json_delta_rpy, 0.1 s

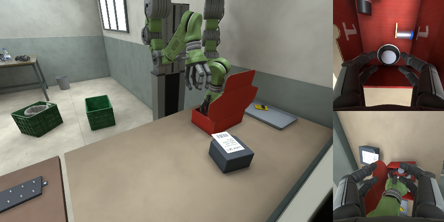R 463 -201 250, 34 -1 -94, -94 5 -34, 50, tips 19 -33 146, 18 33 146, -18 33 146, -18 -33 146. L 465 -92 61, 0 0 -100, 100 6 0, 50, tips 19 33 146, 18 -33 147, -18 -33 147, -18 33 147. Base. Camera 940 -636 488, -75 44 -50, 50 87 1

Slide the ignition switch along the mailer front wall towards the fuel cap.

{"left": {"position": {"x": -0.8, "y": 14.2, "z": 4.4}}}
